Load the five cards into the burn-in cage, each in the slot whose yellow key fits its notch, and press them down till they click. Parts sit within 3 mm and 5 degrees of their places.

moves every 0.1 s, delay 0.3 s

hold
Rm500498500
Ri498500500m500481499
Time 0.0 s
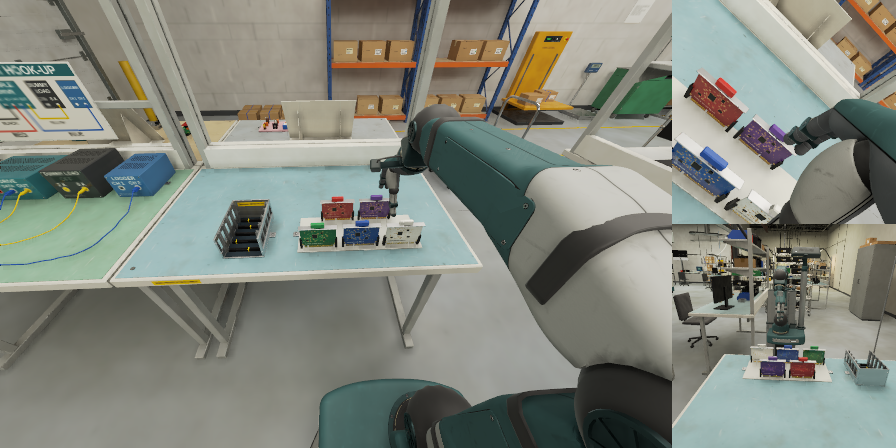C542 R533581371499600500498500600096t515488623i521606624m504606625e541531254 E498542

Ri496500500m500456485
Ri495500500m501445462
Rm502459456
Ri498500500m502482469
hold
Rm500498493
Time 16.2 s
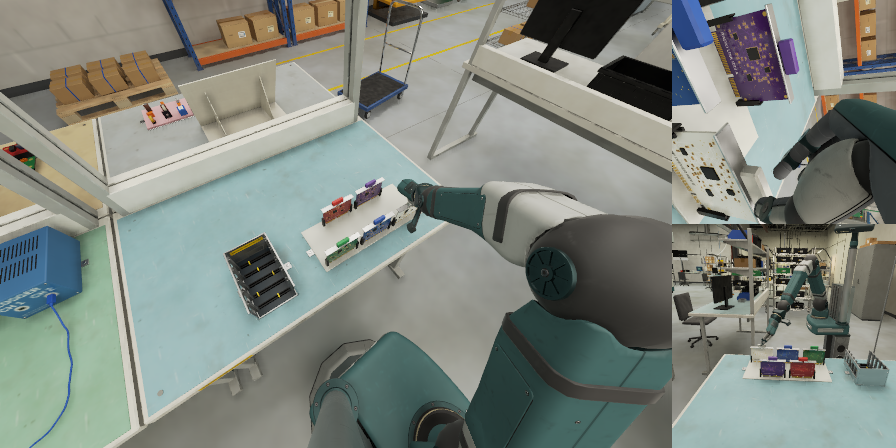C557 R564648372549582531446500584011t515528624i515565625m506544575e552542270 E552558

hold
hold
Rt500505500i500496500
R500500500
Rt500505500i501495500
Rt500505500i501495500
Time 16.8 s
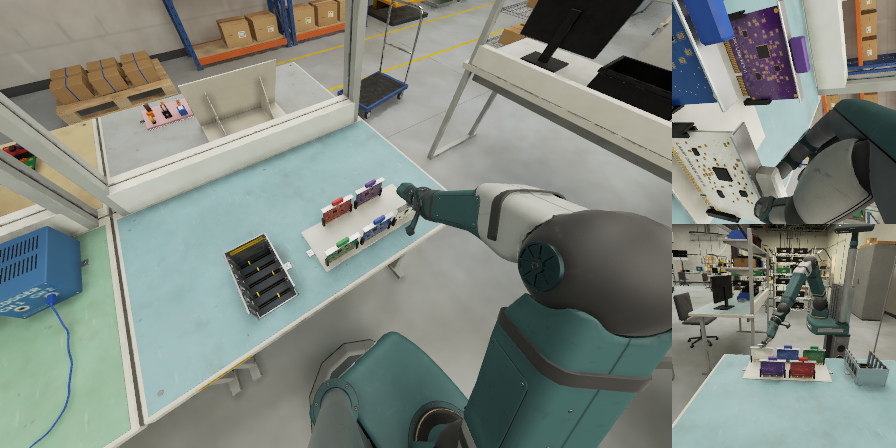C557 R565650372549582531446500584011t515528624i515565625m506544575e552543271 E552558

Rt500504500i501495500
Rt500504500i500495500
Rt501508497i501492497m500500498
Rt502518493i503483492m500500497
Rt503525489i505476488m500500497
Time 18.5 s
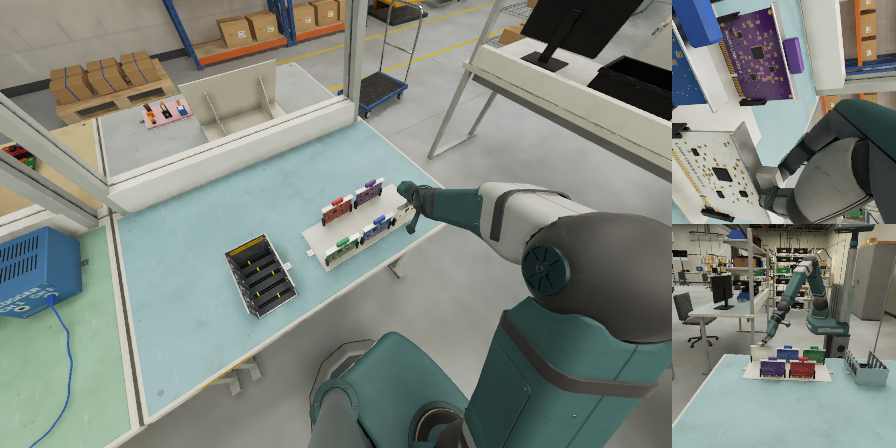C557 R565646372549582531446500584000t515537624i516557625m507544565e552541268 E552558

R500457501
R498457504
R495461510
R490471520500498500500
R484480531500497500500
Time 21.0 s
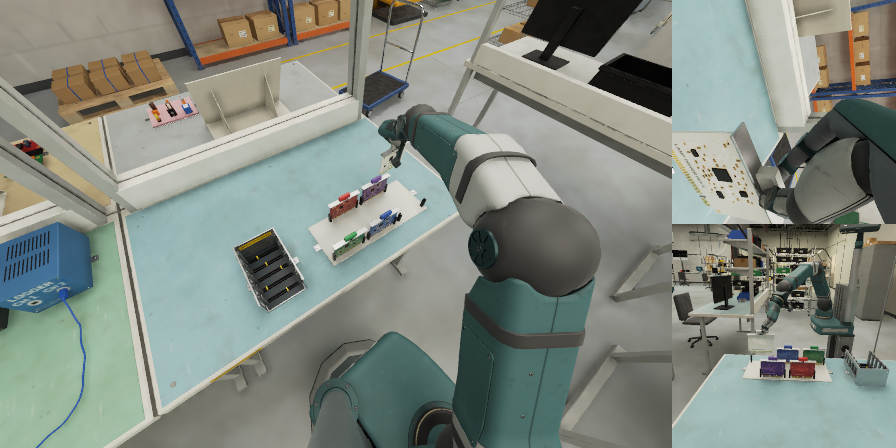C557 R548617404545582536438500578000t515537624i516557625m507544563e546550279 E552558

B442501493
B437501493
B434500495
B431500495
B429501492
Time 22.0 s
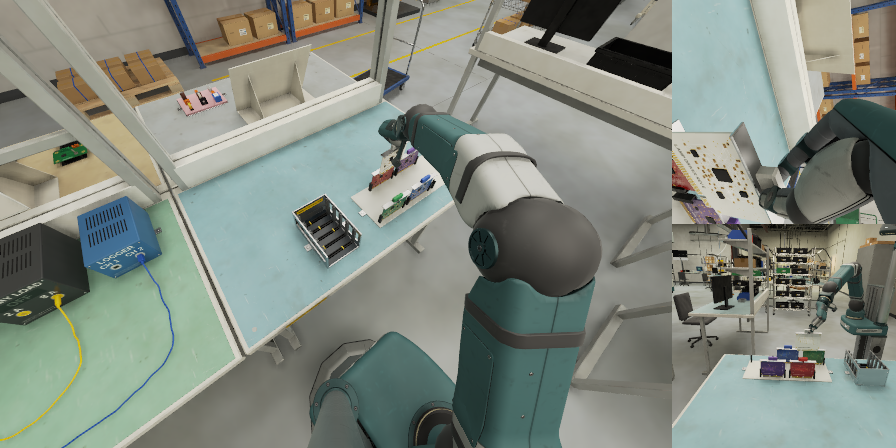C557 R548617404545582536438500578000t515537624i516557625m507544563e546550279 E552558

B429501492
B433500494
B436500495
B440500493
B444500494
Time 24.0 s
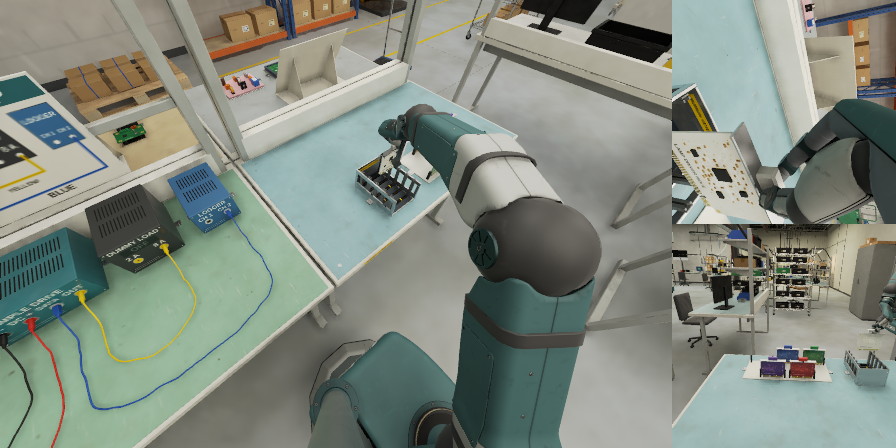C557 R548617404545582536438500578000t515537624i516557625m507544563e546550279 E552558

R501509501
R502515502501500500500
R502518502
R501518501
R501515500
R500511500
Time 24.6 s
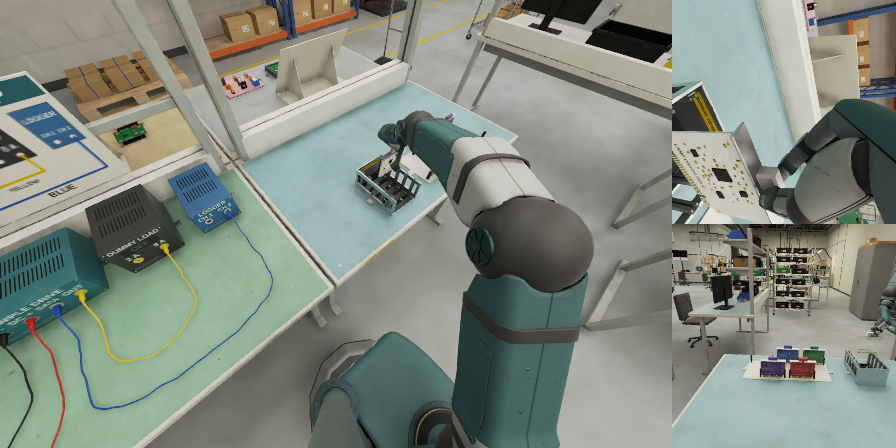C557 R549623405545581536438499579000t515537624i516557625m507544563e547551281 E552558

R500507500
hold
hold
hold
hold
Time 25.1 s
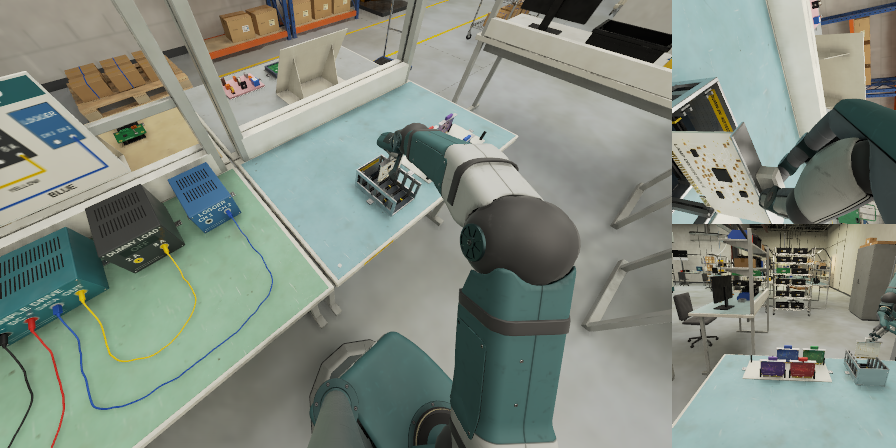C557 R549628405545581536438499579000t515537624i516557625m507544563e547553282 E552558

R501502500
R501505500501500500500
R501508499
R500508499
R500505500
R500502500
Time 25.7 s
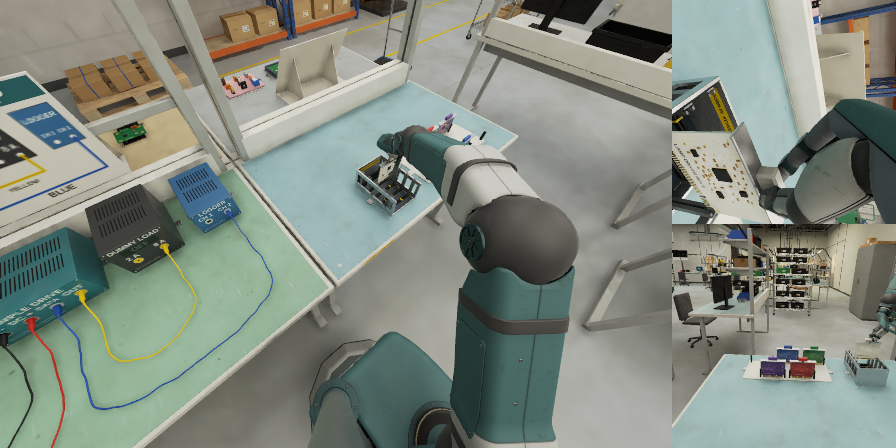C557 R549630405545581537438499579000t515537624i516557625m507544563e547553283 E552558

hold
hold
R500503500
R500508500
R501515499
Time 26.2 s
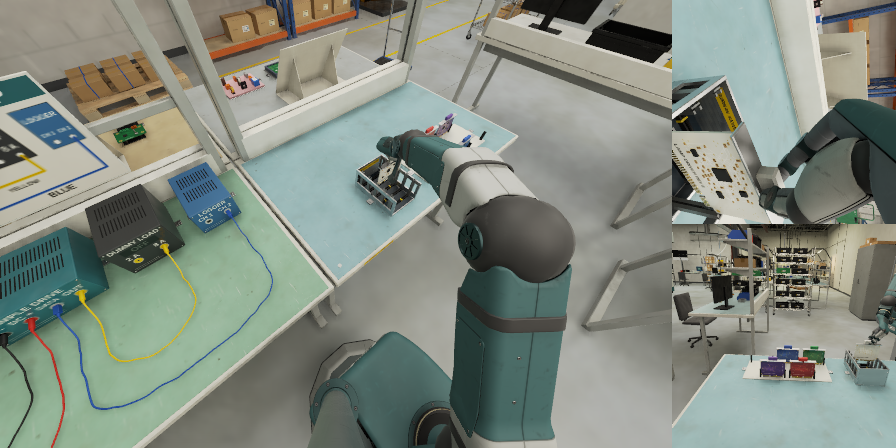C557 R549632405545581537438499579000t515537624i516557625m507544563e547554283 E552558

R501520499501500500500
R500524500
R500527500
R500526500
R500522500
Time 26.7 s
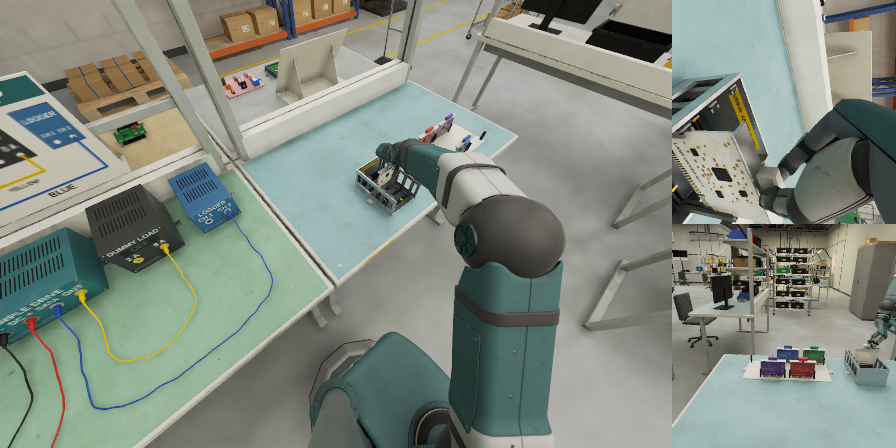C557 R549640405545581538438498579000t515537624i516557625m507544563e547556286 E552558

R500518499
R500513499
R500510499
hold
R500505500t505524490m500501500
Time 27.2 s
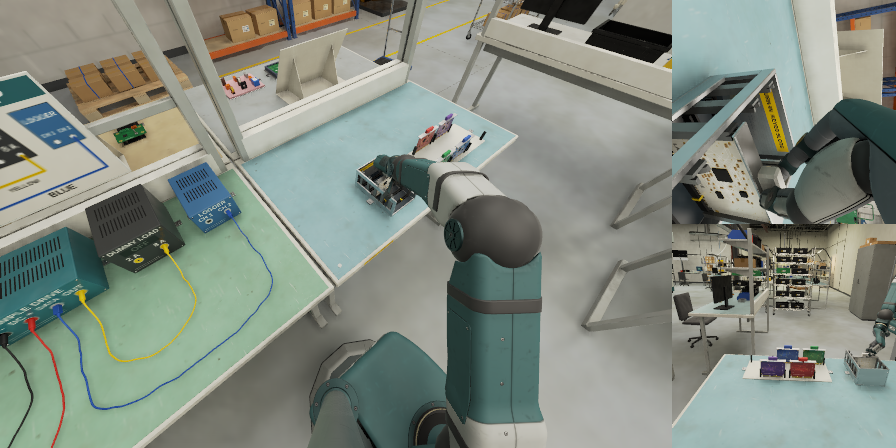C557 R549650406545580538438497579000t514537624i516557625m507544563e547560289 E552558

R501501500
R501499500
R500497500
R500496500
hold
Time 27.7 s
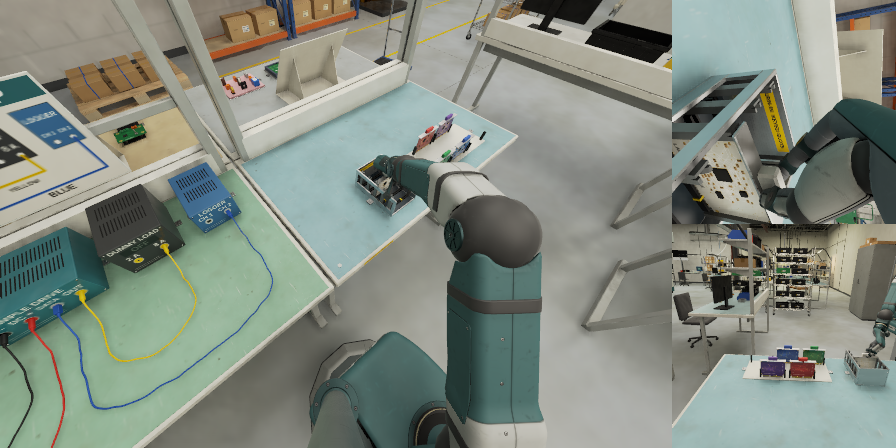C557 R549649405545581538438498579000t515537624i516557625m507545563e547560289 E552558

hold
Rt501513496i502488496
Rt499500500i500500501
Rt500498500i500502500
Rt500496499i500504499
Rt500497499
Rt500498500
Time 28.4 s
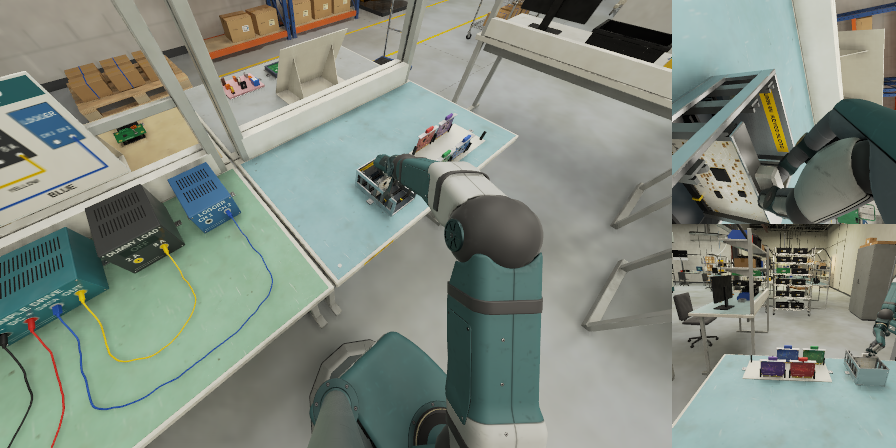C557 R549649405545581538438498579002t516535624i516559626m507545563e547560288 E552558

Rt500498500m500498503
Ri499501501m500499504
Ri499501501m500499507
Rt500499501
R500499500
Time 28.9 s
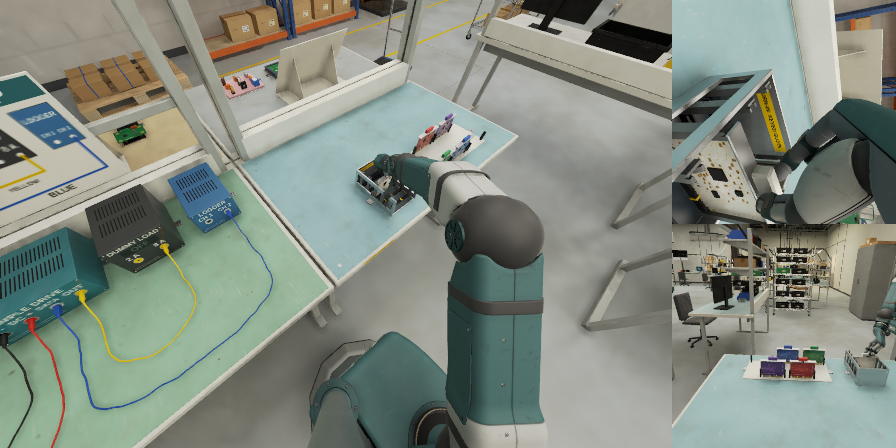C557 R549648405545581538438498579007t516531624i516562625m507544564e547560288 E552558

R500496500m500500502
R501491499m500500502
R501486497
R504483492500500499500m499500502
R507485484500500498500m499500502
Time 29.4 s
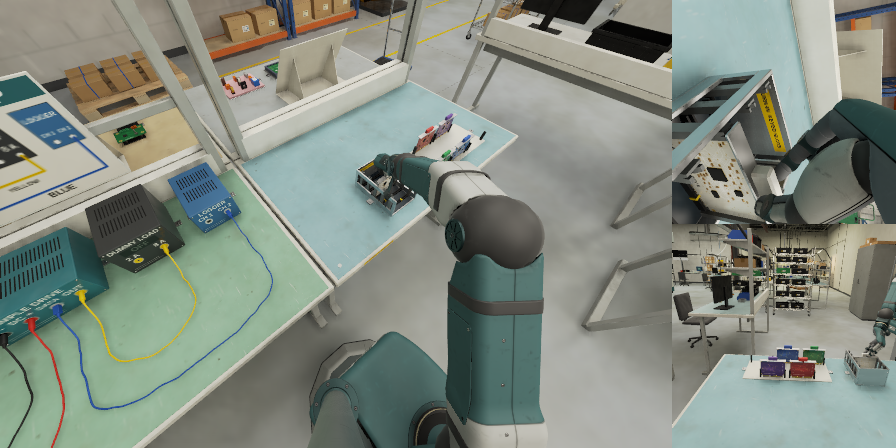C557 R549647405545581538438498579008t515530625i515563626m507543571e547559288 E552558

R511489478501500498500m500500502
R513495474501500497500
R512499477501499497500
R509501482
R506501489500500499500i500501500
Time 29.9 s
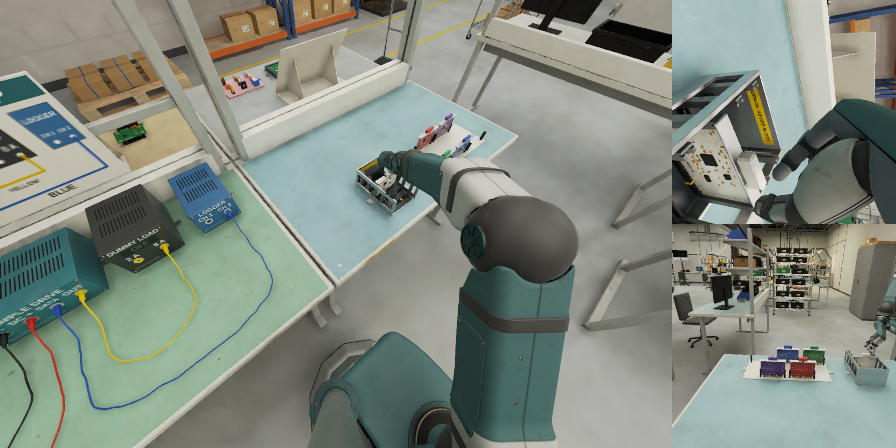C557 R552640398547579539438499578008t515530625i515563626m506543573e548550280 E552558

hold
hold
hold
hold
hold
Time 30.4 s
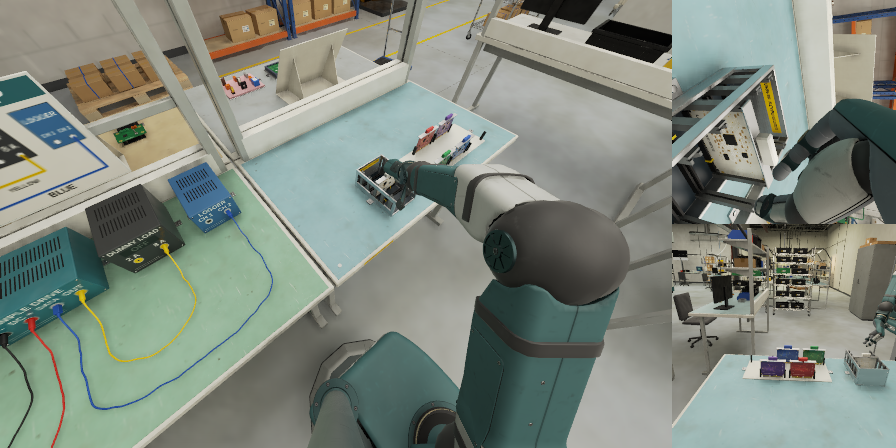C557 R556641391549577540437500578009t515530625i515564626m507543574e549548277 E552558

R501500500
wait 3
B502500500
B509500500
B518500500
B528500500
B538500500
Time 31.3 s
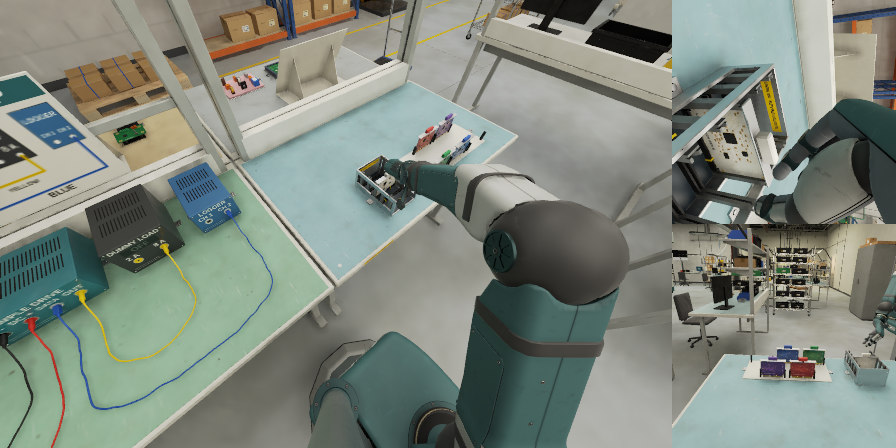C557 R556641391549577540438500578009t515530625i515564626m507543574e550548278 E552558

B546500500
B553500500
B559500499
B564500499
B568500499
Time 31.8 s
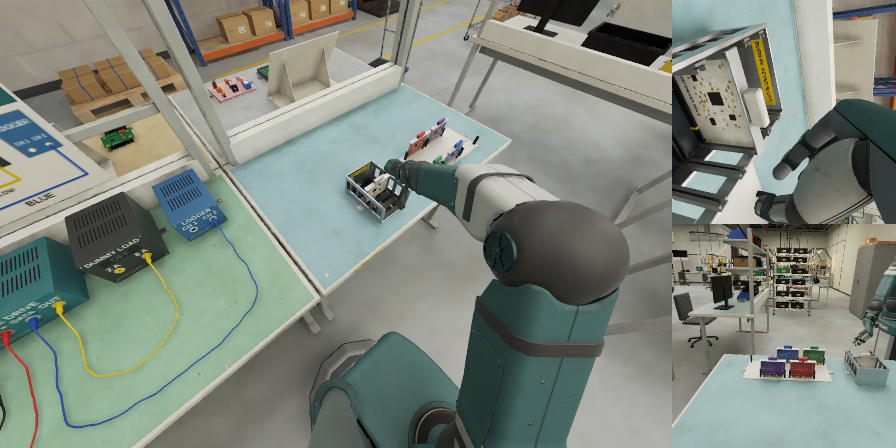C557 R556641391549577540438500578009t515530625i515564626m507543574e551548279 E552558

B570500499
B571500499
B570500500
B568500500
B565500499
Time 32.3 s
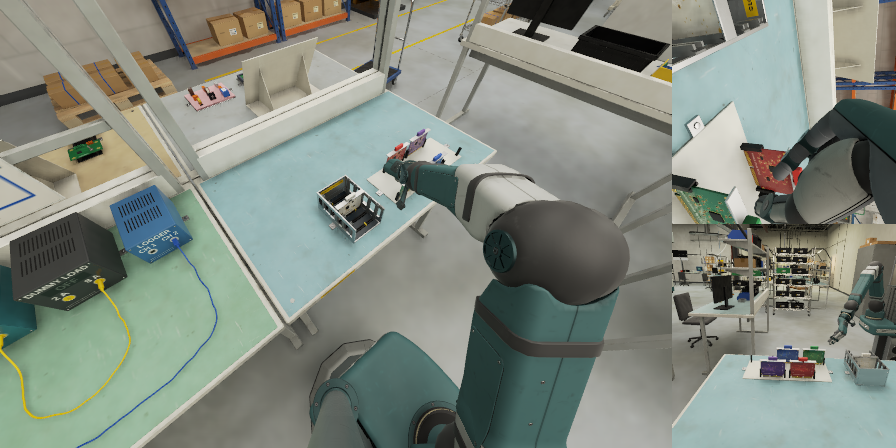C557 R556641391549577540438500578009t515530625i515564626m507543574e552548279 E552558

B560500499
B553500499
B546500500
B538500500
R500499499 B529500500
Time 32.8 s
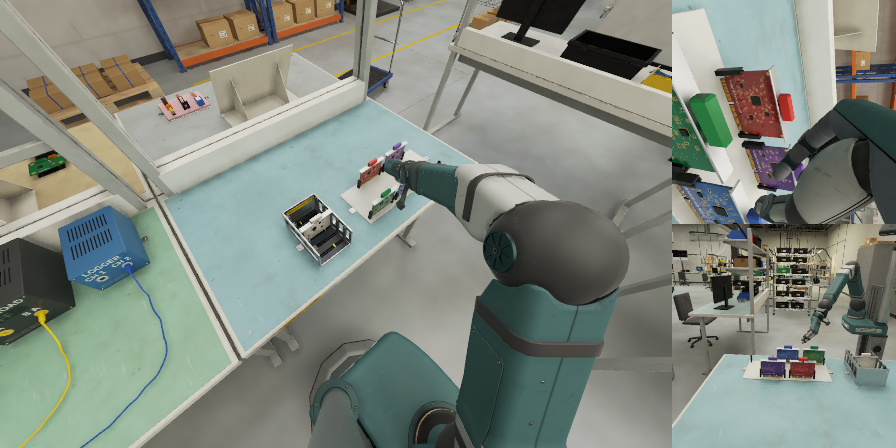C557 R556641391549578539437500578009t515530625i515564626m507543574e551548278 E552558

B520500500
B509500500
hold
hold
R498502499t500498500i500501500 B500500500
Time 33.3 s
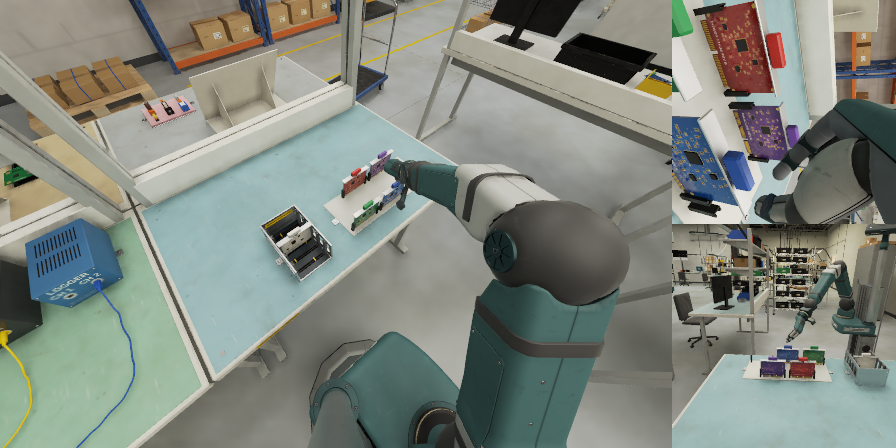C557 R556641391549578539437500578009t515530625i515564626m507543574e548548277 E552558

R496506500
R494511500499500501500
R493514499499500501500
R495516500
R497515500
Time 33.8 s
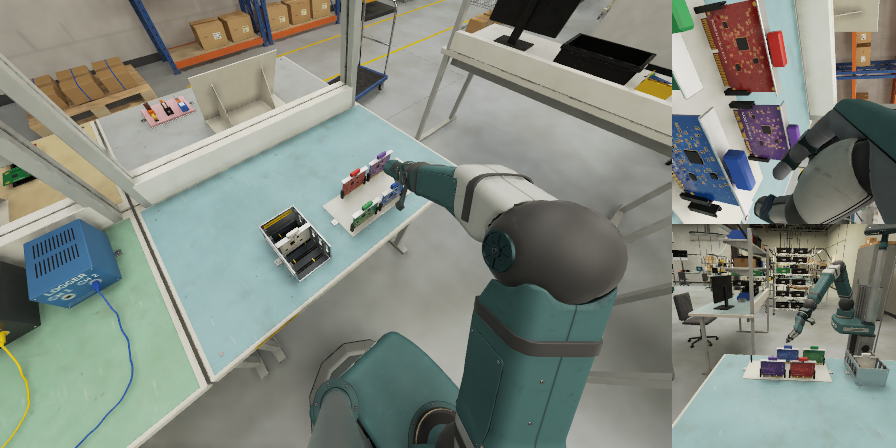C557 R555642391549578540437500578011t515528625i515564626m507543574e548548278 E552558

R498511500
R499507499500500500500
hold
hold
hold
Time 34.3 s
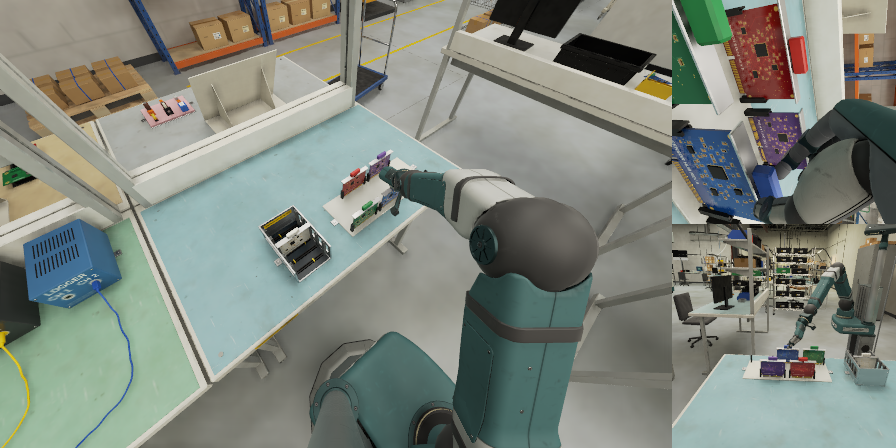C557 R553649391548579539437500578011t515528625i515565626m507543574e548551281 E552558

Rt500507500i500495500
hold
Ri501494500
Rt500506500i501494500
Rt500506500i501494500
Rt500506498i500494498
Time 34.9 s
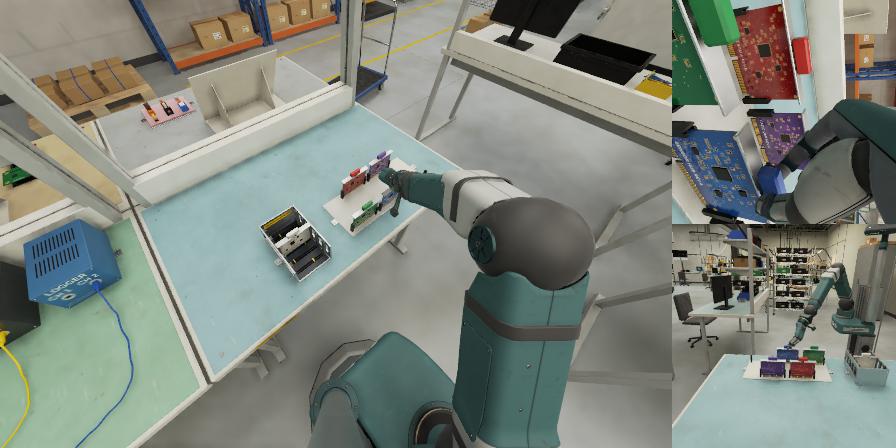C557 R553650391548579539437500578003t515533625i515561626m507543574e548551281 E552558

Rt501515494i502485494m500500498
Rt503524489i505477488m500500497
Rt503526488i505475488m500500497
Rt503527488i505475488m500500497
Rt503526489m500500497
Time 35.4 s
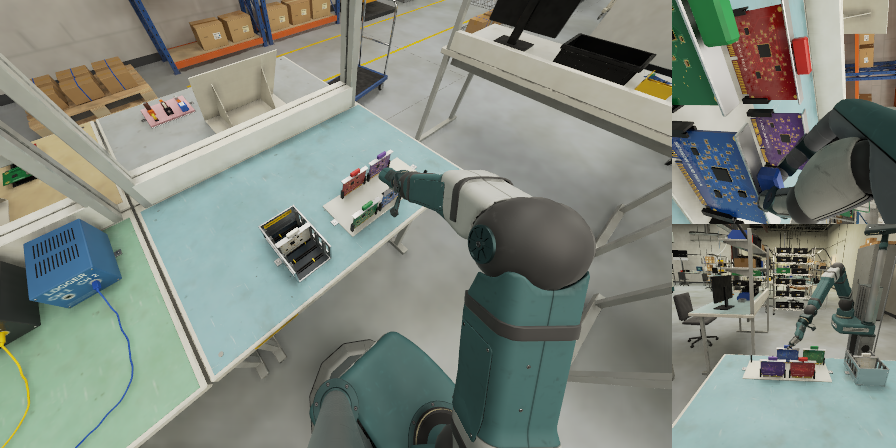C557 R553650391548579539437500578000t515536624i516557625m507543572e548551281 E552558

Rm500500497
R500498500m500500497
R500495500
R500489500m500500497
R500483500
R500475500m500500497
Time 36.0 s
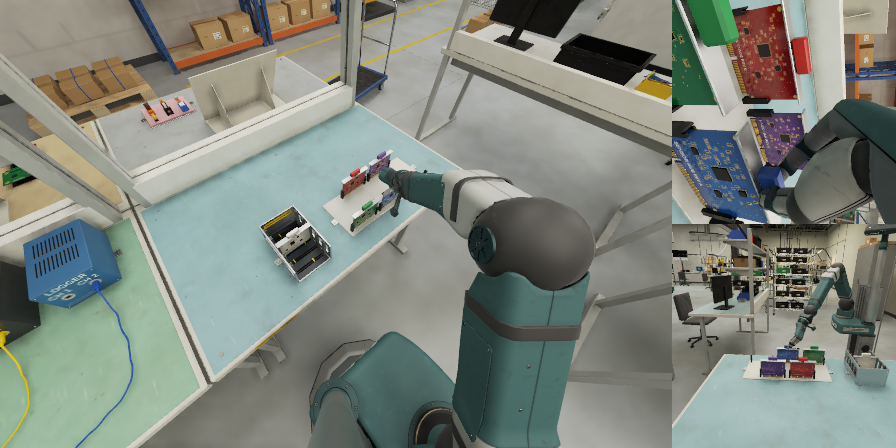C557 R553649391548579539437500578000t515536624i516557625m507544567e548551281 E552558

R500467499
R500460500
R500455501m500501499
R497457506
R492463514500499500500
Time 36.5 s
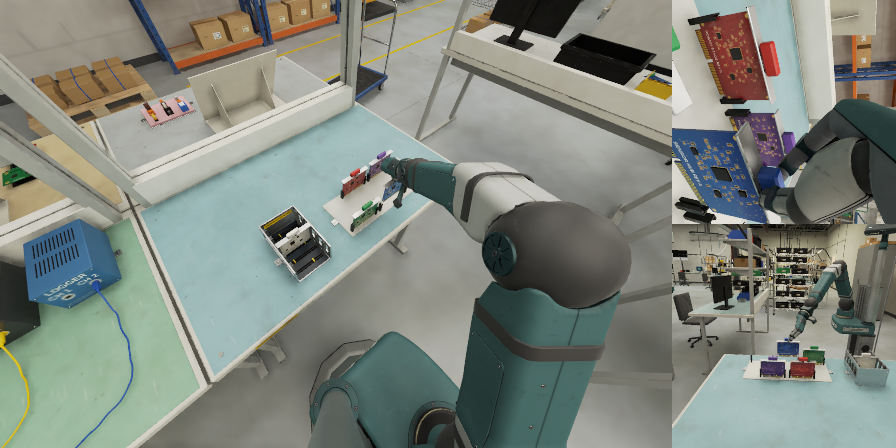C557 R553635391548579539437500578000t515536624i516557625m507544564e548545274 E552558

R485474525500498500500
R478485535500497500500
R473493542500496500500
R470498546500496500500
R471500545501496500500
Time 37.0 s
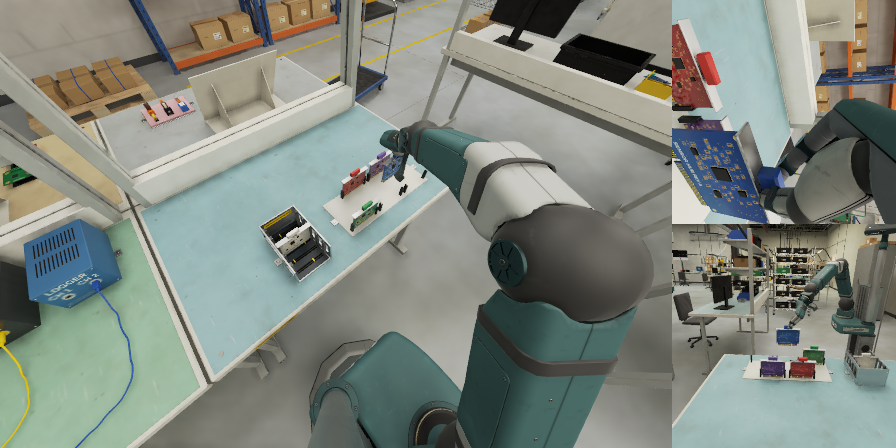C557 R547618401546579540435500576000t515536624i516557625m507545563e546547276 E552558

R474500540501496500500
R479500531501497500500
R485500520
R492500511502499500500
R497499504
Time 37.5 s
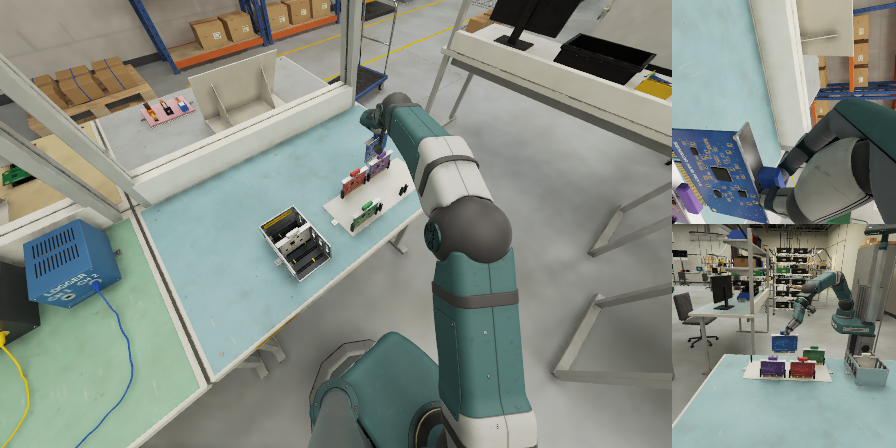C557 R534618423544579542430501571000t515536624i516557625m507545563e541568294 E552558

hold
hold
hold
B498500500
B493500499
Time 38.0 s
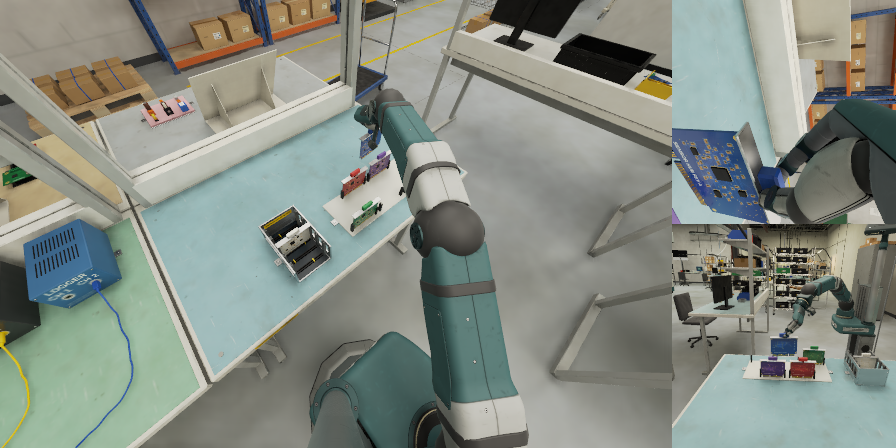C557 R531618426543578544429499571000t515536624i516557625m507545563e540572296 E552558

B484500498
B475500497
B466500495
B458500494
B451500493
B445500493
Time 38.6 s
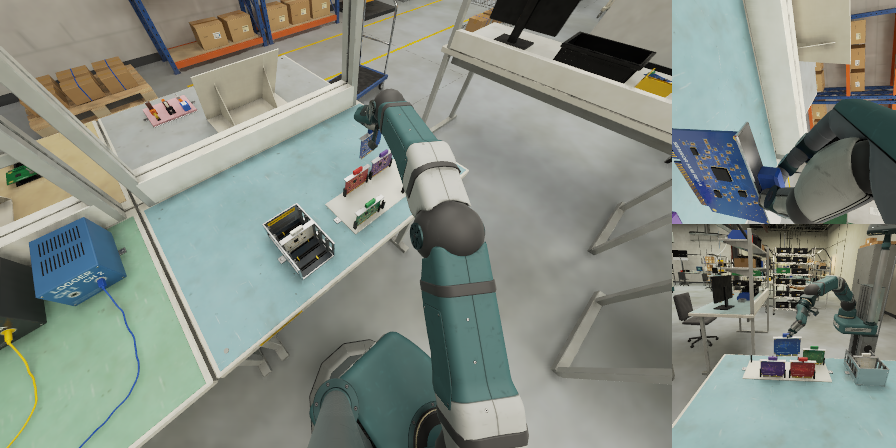C557 R531618426543579544429499571000t515536624i516557625m507545563e538572295 E552558

B440501492
B435501491
B431501492
B429501492
B428501491
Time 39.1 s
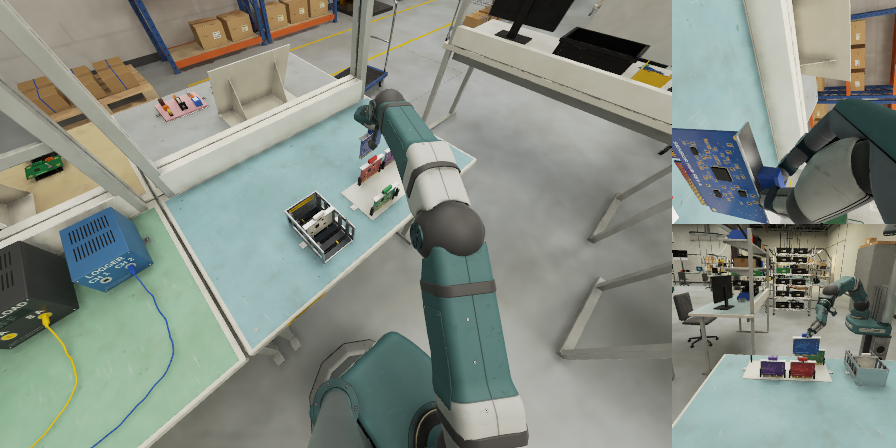C557 R531618426543579544429499571000t515536624i516557625m507545563e537572294 E552558

B428501492
B429500492
B431500492
B435501491
B439501491
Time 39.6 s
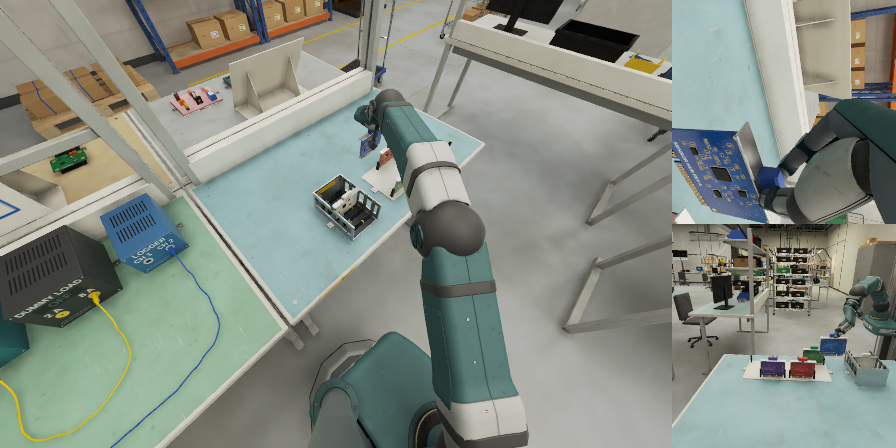C557 R531618426543578544429499571000t515536624i516557625m507545563e537572294 E552558

B445500494
B450500495
B457500494
B465500494
B473500496
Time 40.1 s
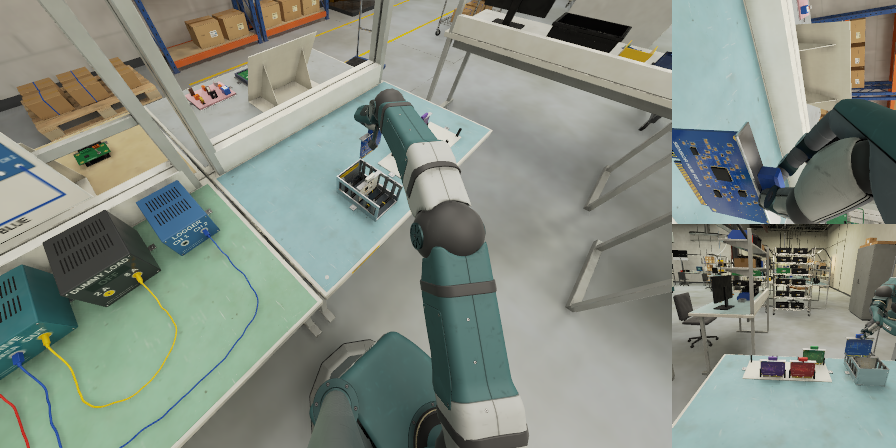C557 R531617426544578544429499571000t515536624i516557625m507545563e538572295 E552558

B482500498
B491500499
hold
hold
hold
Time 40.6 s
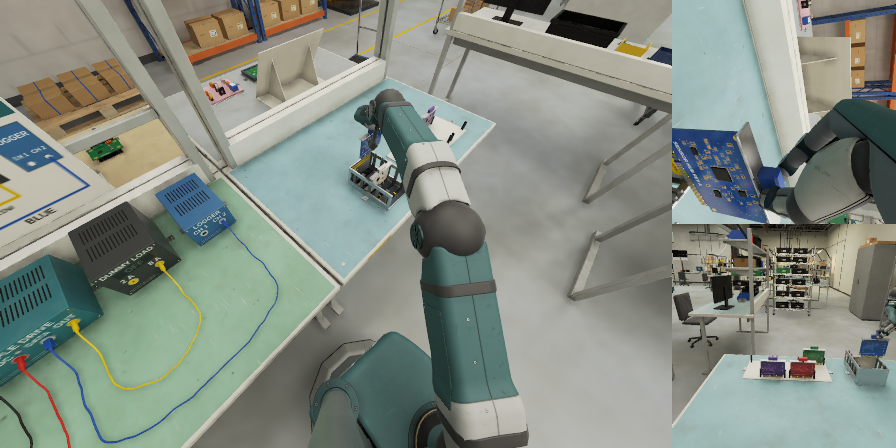C557 R532617426544578544429499571000t515536624i516557625m507545563e540572296 E552558

hold
R499504499
R498509498501500500500
R497514498
R497517497501500501500
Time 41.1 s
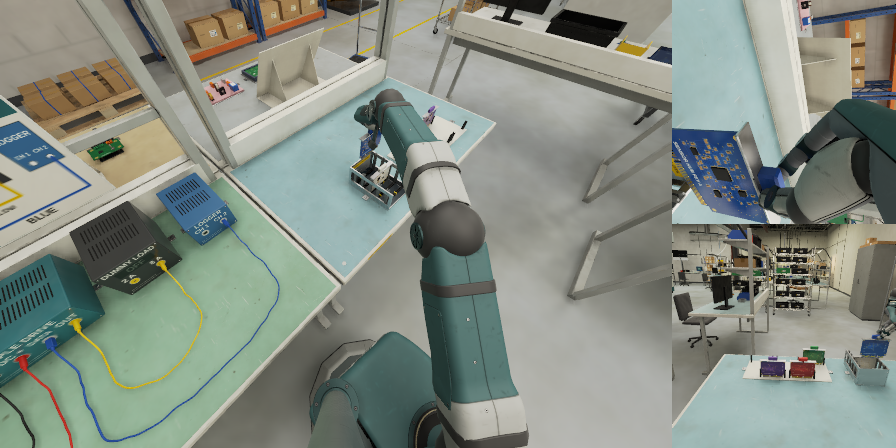C557 R531618426543578544429499571000t515536624i516557625m507545563e540572296 E552558

R498518498501500501500
R499515499
R499511499
R499507500
hold
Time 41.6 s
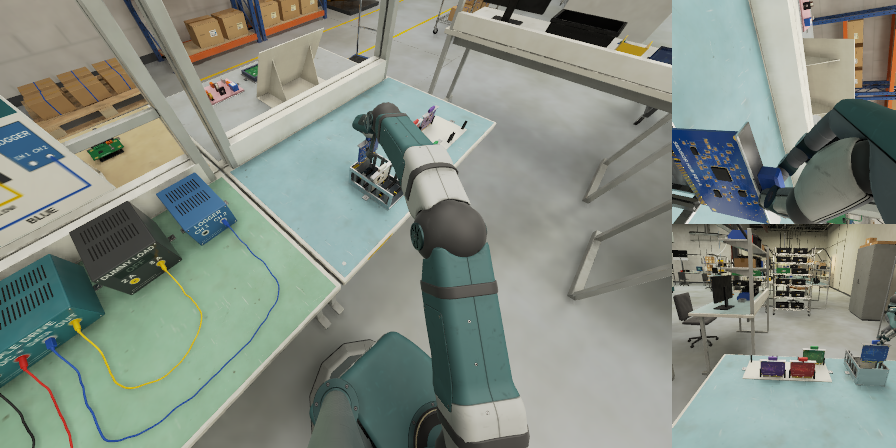C557 R530626425543578546429497571000t515536624i516557625m507545563e540571296 E552558

hold
hold
hold
hold
R500499499
hold
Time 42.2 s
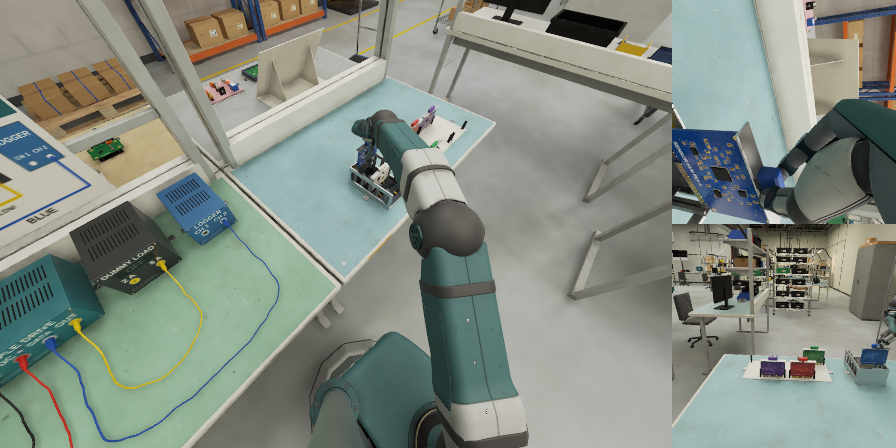C557 R530628425543578546429497571000t515536624i516557625m507545563e539572296 E552558

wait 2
R500503500
R500507500
R500509500
R501508500
R501505499
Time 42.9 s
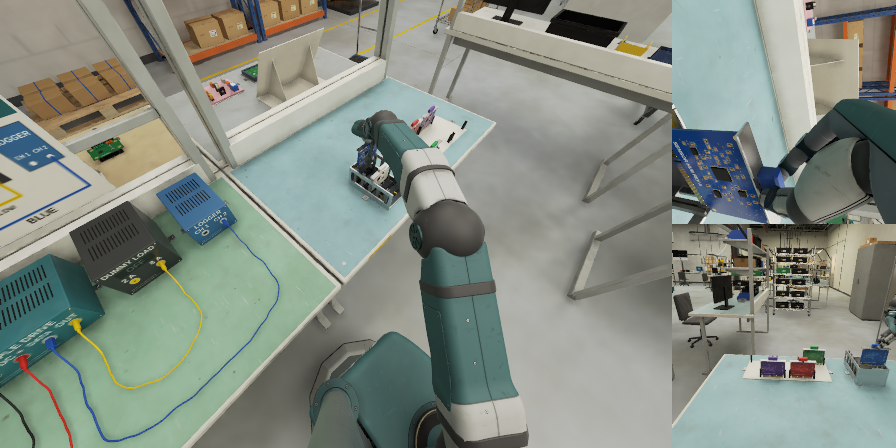C557 R530630425543578546429497571000t515536624i516557625m507545563e539572296 E552558

hold
R500499500
hold
hold
R500503500
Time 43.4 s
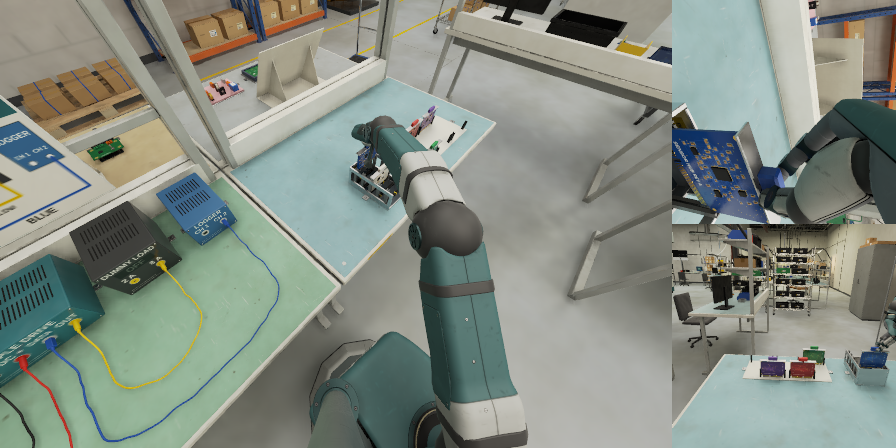C557 R530632425543578546429497571000t515536624i516557625m507545563e539573296 E552558

R500508500
R500515500
R500520500
R500524500
R500527500
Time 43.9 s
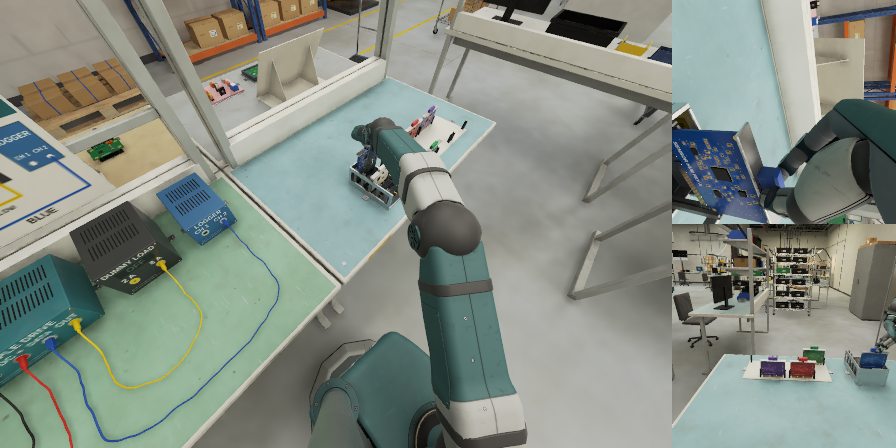C557 R530635425543578546429497571000t515536624i516557625m507545563e539574297 E552558

R500526499
R500522499
R500516500
R500512500
R500509499
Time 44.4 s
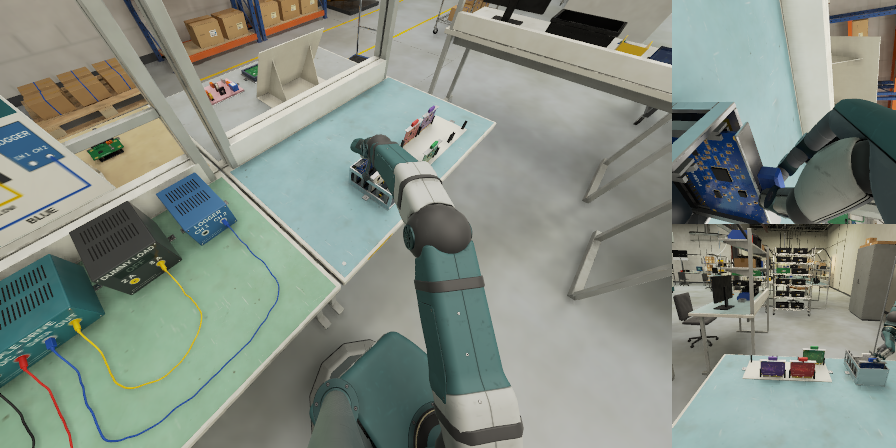C557 R530648425543578546429497571000t515536624i516557625m507545563e539579299 E552558

R500509500
R500505500t506526489i505475489
R500501500
R500498500
R500496500
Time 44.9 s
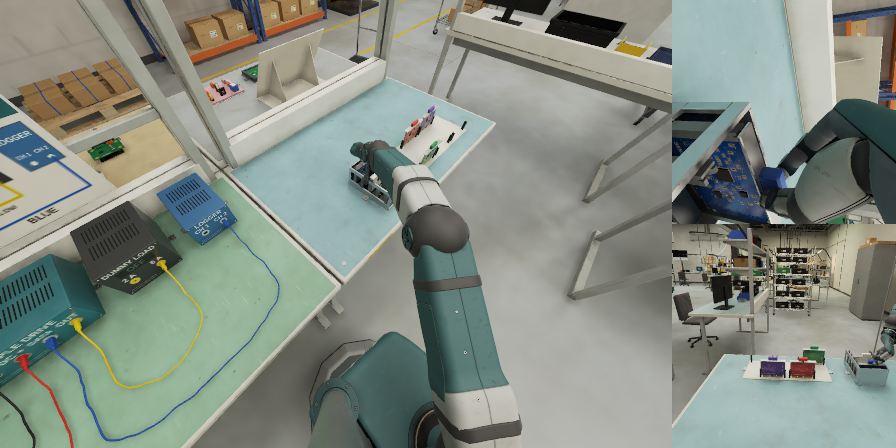C557 R530650425543578546429497571000t515537624i516557625m507545563e539579300 E552558

R500496500
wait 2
Rt501514495i502487495
Rt499500500i500501500
Rt500498500i500502500
Rt500496500i499504500
Rt500495500i499506500m500500502
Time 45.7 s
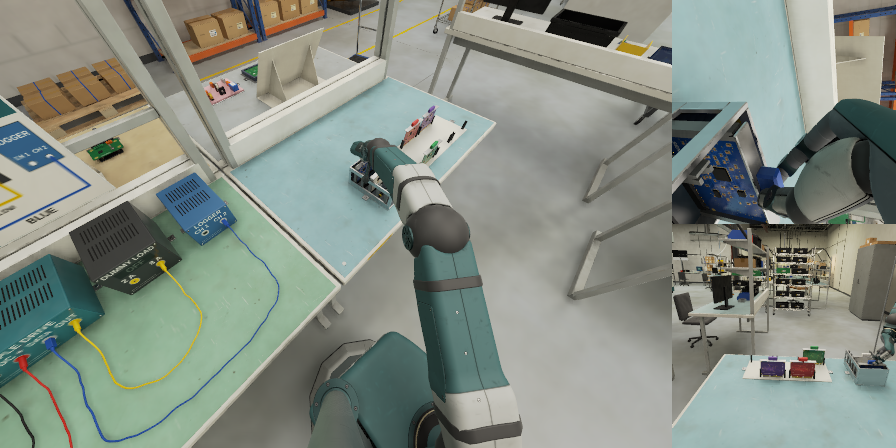C557 R530649425543578545429498571000t516536624i516557625m507545563e539579299 E552558

Rm500499505
Rt500498500i500503500m500499504
Rt499500500m499499507
hold
Rm499500505
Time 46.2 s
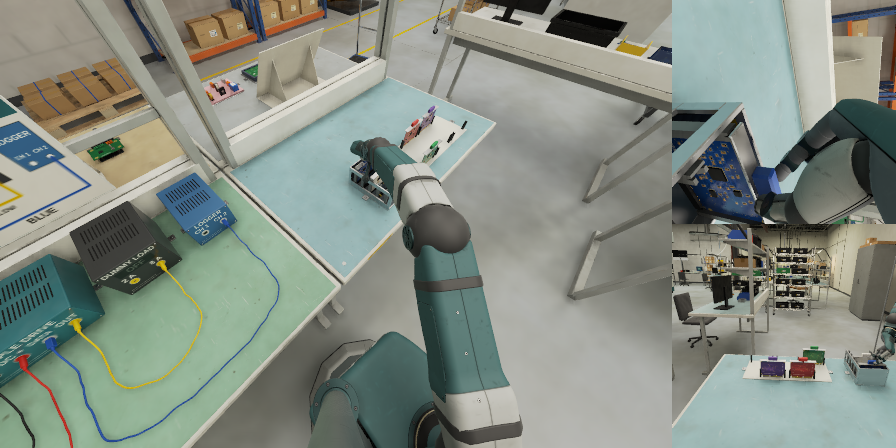C557 R530648425543578546429497571009t516530625i515564626m507544566e539579299 E552558

R500498500m500500502
R500495500i500499500m500500502
R501490499
R501485496
R503483489500500499500
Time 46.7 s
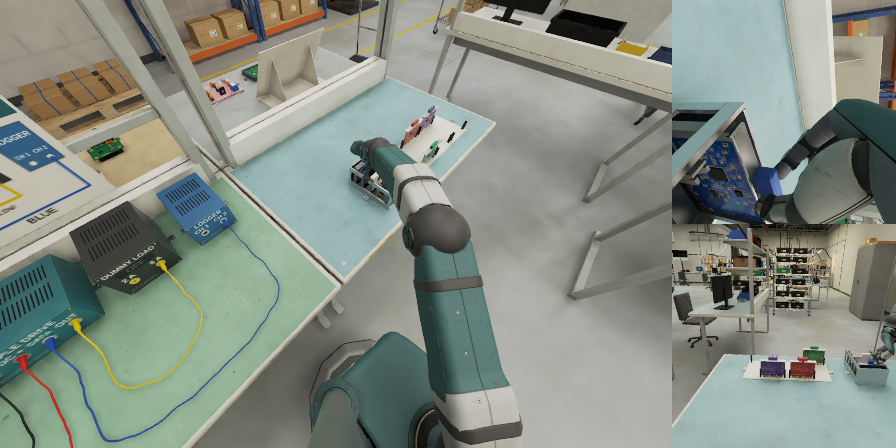C557 R530648425543578546429497571009t515530625i515564626m506543573e539578299 E552558

R505484480
R509488469500500499500
R512495458
R513500454499500498500
R513502457
